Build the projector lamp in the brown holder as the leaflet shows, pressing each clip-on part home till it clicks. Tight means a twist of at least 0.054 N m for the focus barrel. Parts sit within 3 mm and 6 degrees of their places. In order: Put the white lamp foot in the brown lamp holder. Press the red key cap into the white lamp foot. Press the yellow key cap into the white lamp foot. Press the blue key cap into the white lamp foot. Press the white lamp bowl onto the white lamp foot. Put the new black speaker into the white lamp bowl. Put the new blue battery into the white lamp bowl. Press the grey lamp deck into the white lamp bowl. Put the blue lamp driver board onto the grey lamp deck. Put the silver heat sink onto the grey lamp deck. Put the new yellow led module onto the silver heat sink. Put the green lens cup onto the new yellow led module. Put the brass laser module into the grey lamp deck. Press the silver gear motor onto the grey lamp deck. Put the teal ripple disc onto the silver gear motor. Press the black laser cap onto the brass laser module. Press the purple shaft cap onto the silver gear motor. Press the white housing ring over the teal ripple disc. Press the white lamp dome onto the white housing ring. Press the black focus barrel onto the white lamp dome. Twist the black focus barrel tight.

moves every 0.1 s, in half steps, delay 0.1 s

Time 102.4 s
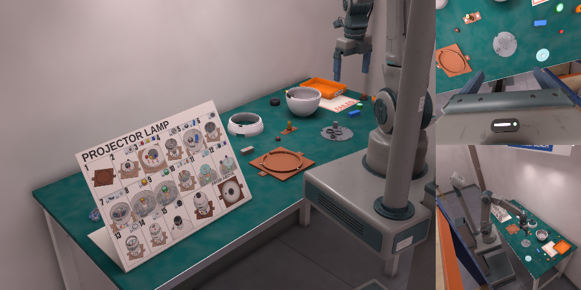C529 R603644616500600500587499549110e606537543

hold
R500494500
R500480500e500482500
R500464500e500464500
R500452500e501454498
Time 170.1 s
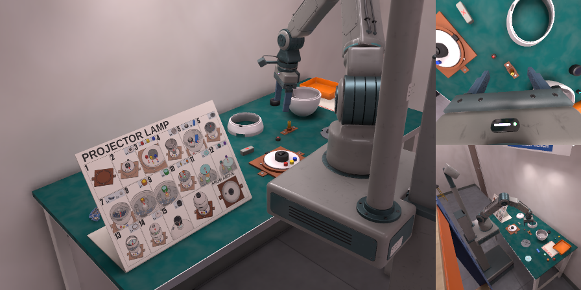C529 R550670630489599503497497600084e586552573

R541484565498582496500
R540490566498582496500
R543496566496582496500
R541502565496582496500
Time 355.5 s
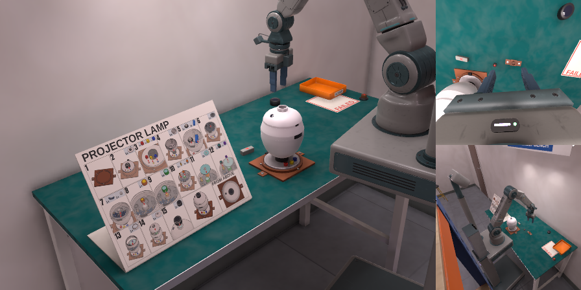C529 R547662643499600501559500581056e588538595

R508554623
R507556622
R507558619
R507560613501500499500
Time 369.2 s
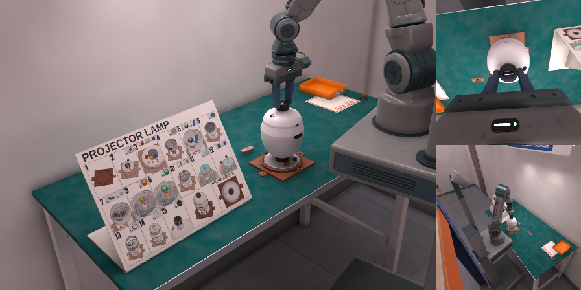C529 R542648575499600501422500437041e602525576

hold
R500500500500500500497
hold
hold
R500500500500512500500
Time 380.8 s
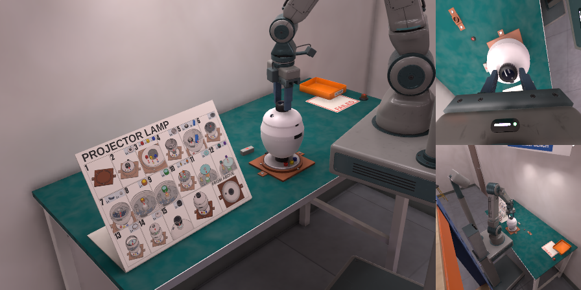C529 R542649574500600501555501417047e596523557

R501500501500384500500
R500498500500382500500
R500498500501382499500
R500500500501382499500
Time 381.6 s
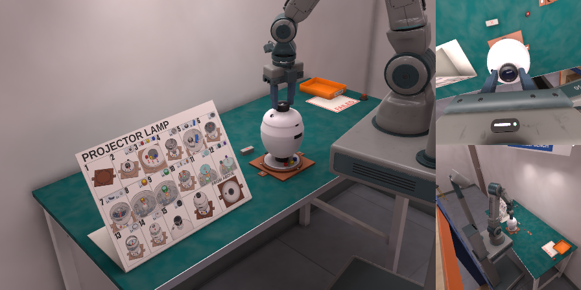C529 R542648574499600501575500566047e598523561

R500500500499382499500
R501500501499382499500
R500500500501382499500
R500500500501382499500
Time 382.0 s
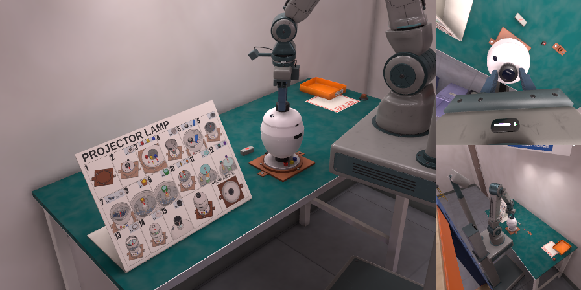C529 R542648574499600501488499599047e598523564

R500500500500382500500e506502521
R500500500500382500500
R501500501500382500500
R500500500500382500500
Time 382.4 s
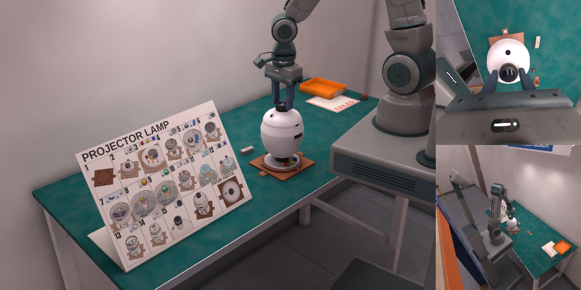C529 R542648574499600501423499564047e600524568

R500500500500384500500
R500500500501384499500
R500500500501382499500
R500500500500394500500
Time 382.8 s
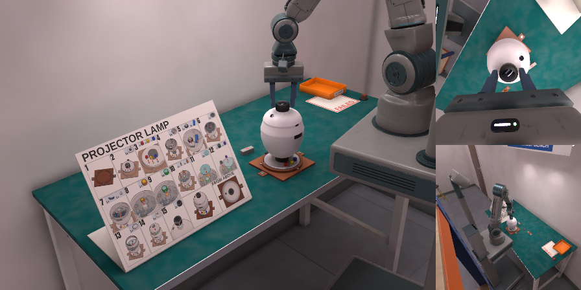C529 R542648574500600501401500485047e601525572

R501500501500418500500
R501500501500448500500
R500500500500476500500
hold
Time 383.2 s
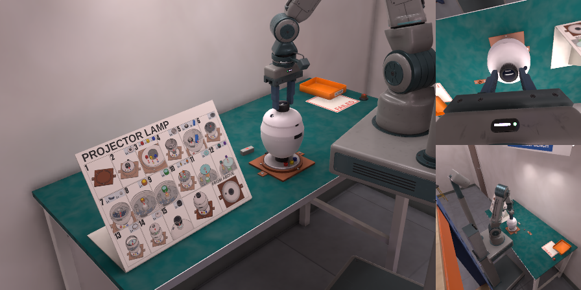C529 R542649574499600501422500437047e602525576

hold
R500500500500502500497
hold
R500500500500500500497
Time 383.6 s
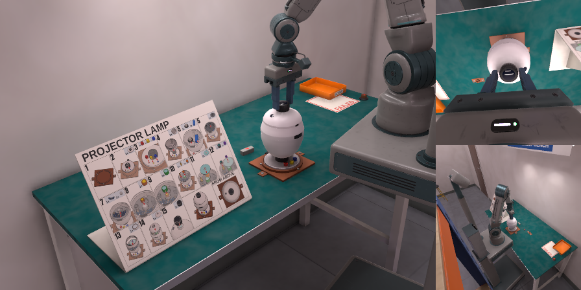C529 R542649575499600501422500437044e602525575

hold
R500500500500500500497
hold
R500500500500500500497
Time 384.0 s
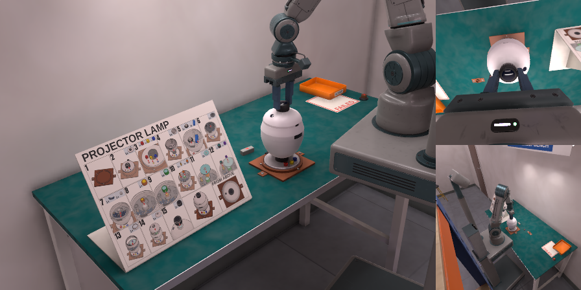C529 R542649574499600501423500437039e601525576

hold
R500500500500504500500
R500500500500522500500
R500500500499544501500
R500502500499572501500
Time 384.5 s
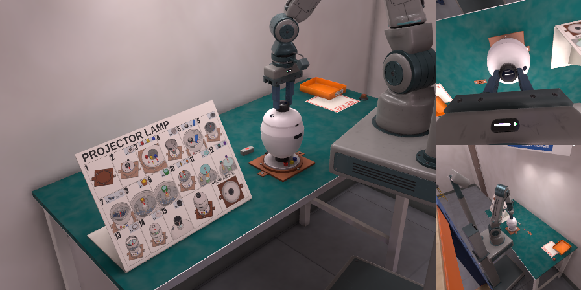C529 R542649574499600501414500450039e601525574

R500502500500594500500
R500502500500604500500
R500502500500606500500
R500502500500608500500
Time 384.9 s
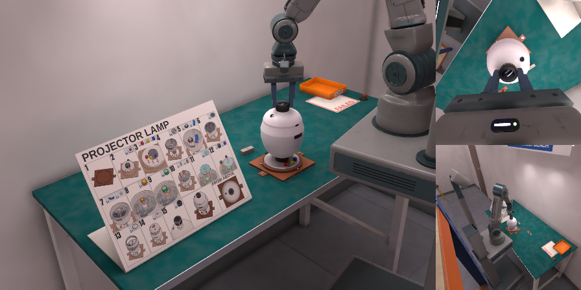C529 R542649574499600501402499519039e600524569

R500502500500608500500
R500502500499606501500
R500502500499606501500
R500502500500606500500
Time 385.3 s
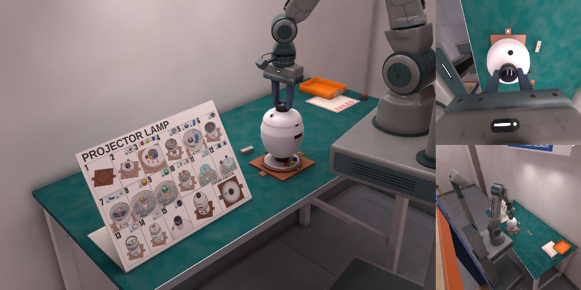C529 R542649574499600500444499583039e599524566

R500502500500606500500
R500502500500606500500
R500502500500606500500
R501502499500606500500
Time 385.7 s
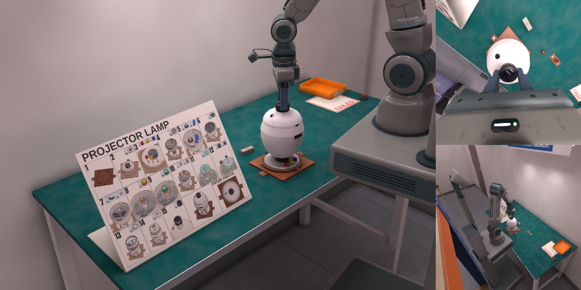C529 R542649574500600501527499596039e598523563

R501502499500602500500
R500502500500584500500
R500502500500562500500
R500502500500534500500
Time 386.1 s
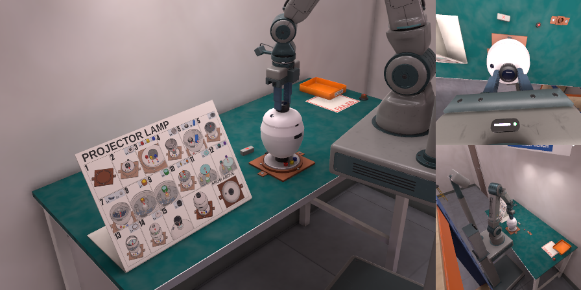C529 R542649575500600501571500570039e597523561

hold
hold
R500502500500524500494
R500500500499548499500
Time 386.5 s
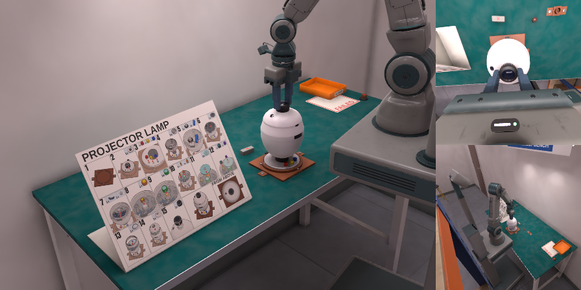C529 R542649575500600501579500562039e597523560

R500500500499558499500
R500500500499558499500
R500500500500558500500
R500500500500560500500
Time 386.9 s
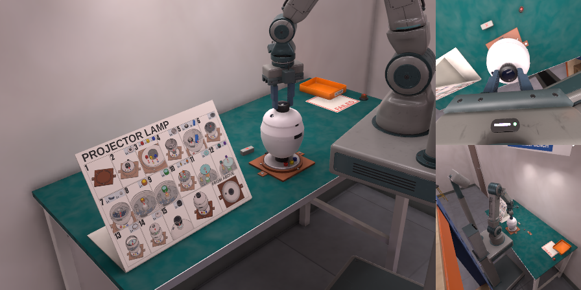C529 R542649575500600500597500525039e596523560

R500500500500562500500
R500500500500562500500
R500500500500560500500
R500500500500562500500
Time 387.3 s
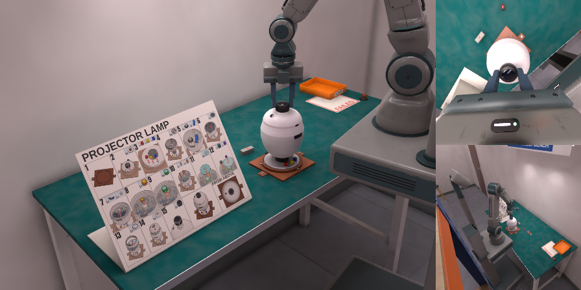C529 R542649574500600500598500478039e596523558

R500500500501562499500
R500500500501562499500
R500500500501564499500
R500500500500558500500
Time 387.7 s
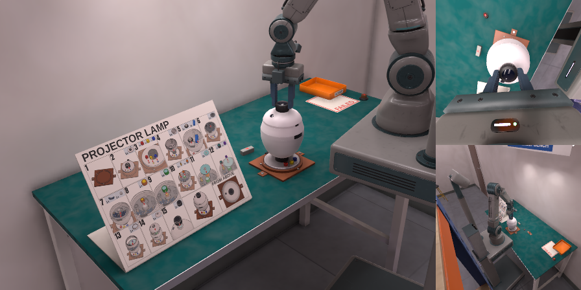C529 R542649574500600500579500439039e596523557

R500500500500538500500
hold
hold
hold
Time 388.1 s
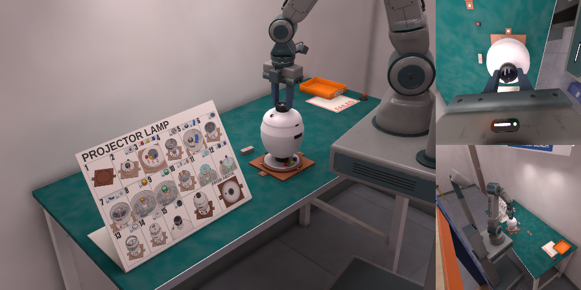C529 R542649574500600500572500431039e596523557

R501500501500502500511
hold
hold
hold
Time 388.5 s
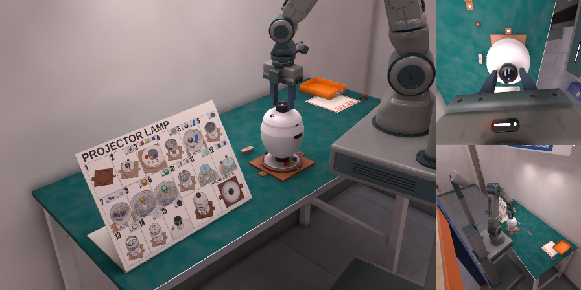C529 R542649575500600500572500430050e596523557

R500490500
R500472500
R506450497
R514432495
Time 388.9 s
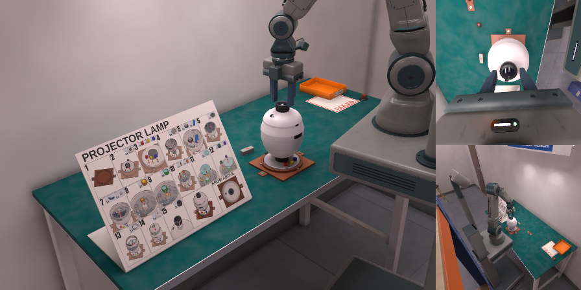C529 R542643574500600500572500430050e600522555

R526426490
R537430487
R537446487500498500531
R530462491
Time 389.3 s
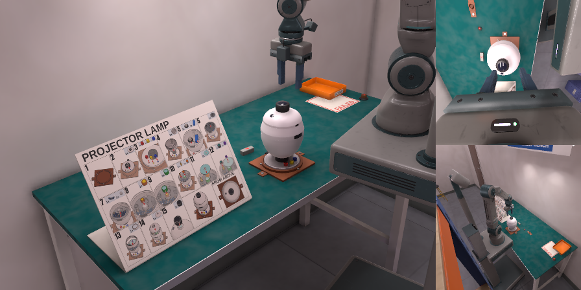C529 R549629572499600501572501431064e616519550

R517478495499500499500
hold
R500498500
hold
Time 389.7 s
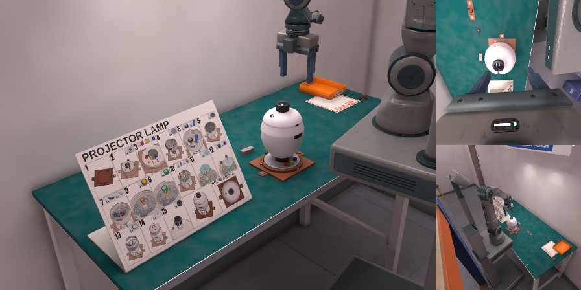C529 R551626571500600500572500431081e620519548

hold
hold
hold
hold
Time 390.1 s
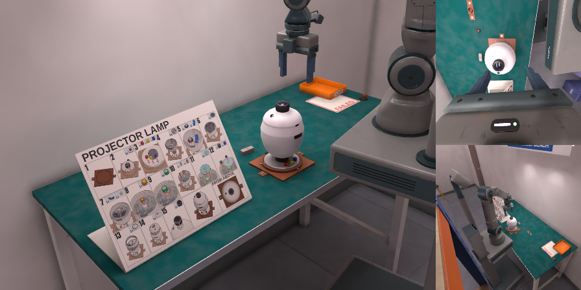C529 R551626571500600500572500431081e620519548

hold
hold
hold
hold
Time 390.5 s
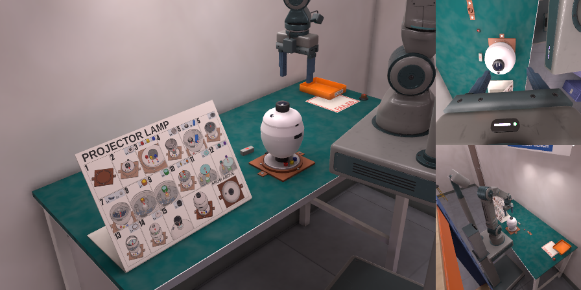C529 R551626571500600500572500431081e620519548

done
